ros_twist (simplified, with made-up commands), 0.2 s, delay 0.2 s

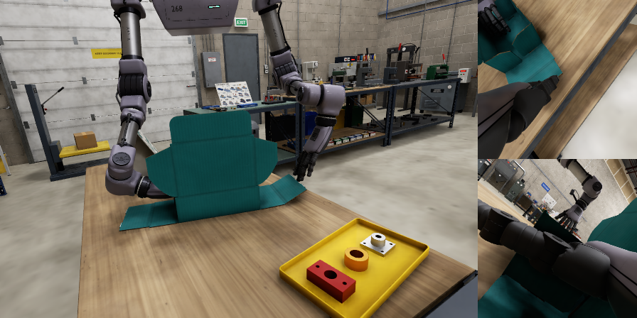R 330 -78 -3, 5 47 -88, -4 88 47, 58, tips 123 11 37, 24 85 125, 5 85 124, -14 85 122, -36 86 110. L 272 372 79, -4 45 -89, -9 89 45, 27, tips 56 -104 75, 30 -143 97, 5 -148 109, -20 -144 97, -44 -122 85. Base. Camera 1075 19 378, -95 8 -30, 11 99 -7

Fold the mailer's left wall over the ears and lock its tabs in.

right_twist: {linear: {x: 0.000, y: 0.000, z: 0.000}, angular: {x: 0.00, y: 0.00, z: 0.00}}
right_gripper: {position: 0.057}
right_thumb: {thumb_x: 0.000, thumb_y: 0.000, thumb_z: 0.000}
right_index: {index_x: 0.000, index_y: 0.000, index_z: 0.000}
right_middle: {middle_x: 0.000, middle_y: 0.000, middle_z: 0.000}
right_ring: {ring_x: 0.000, ring_y: 0.000, ring_z: 0.000}
right_little: {little_x: 0.000, little_y: 0.000, little_z: 0.000}
left_twist: {linear: {x: 0.005, y: -0.047, z: 0.041}, angular: {x: 0.00, y: 0.00, z: 0.00}}
left_gripper: {position: 0.033}
left_thumb: {thumb_x: 0.000, thumb_y: 0.000, thumb_z: 0.000}
left_index: {index_x: 0.000, index_y: 0.000, index_z: 0.000}
left_middle: {middle_x: 0.000, middle_y: -0.008, middle_z: -0.013}
left_ring: {ring_x: 0.000, ring_y: 0.000, ring_z: 0.000}
left_little: {little_x: 0.000, little_y: 0.000, little_z: 0.000}
cmd_vel: {linear: {x: 0.000, y: 0.000}, angular: {z: 0.00}}
